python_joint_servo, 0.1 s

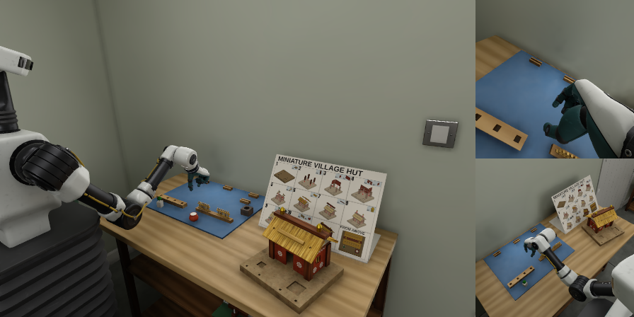R joints 38 -9 88 2 -85 9, 628 -122 100, 0 27 -96, 100 -2 -1, 20, tips 15 23 124, 15 72 125, 6 44 74, -10 41 66, -22 39 60. Torso joints 322. Base. Camera -293 -987 665, 78 53 -33, 55 -84 -5
arm.servo_j([0.661, -0.160, 1.540, 0.042, -1.478, 0.161])
arm.gripper.move(0.020)
arm.move_thumb(0.015, 0.023, 0.124)
arm.move_index(0.015, 0.072, 0.125)
arm.move_middle(0.006, 0.044, 0.074)
arm.move_ring(-0.010, 0.041, 0.066)
arm.move_little(-0.022, 0.039, 0.060)
torso.move(0.322)
base.move(0.000, 0.000, 0.000)

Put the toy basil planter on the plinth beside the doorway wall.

arm.servo_j([0.658, -0.165, 1.548, 0.033, -1.483, 0.158])
arm.move_thumb(0.015, 0.022, 0.124)
arm.move_little(-0.021, 0.039, 0.059)
base.move(-0.045, 0.004, 0.081)
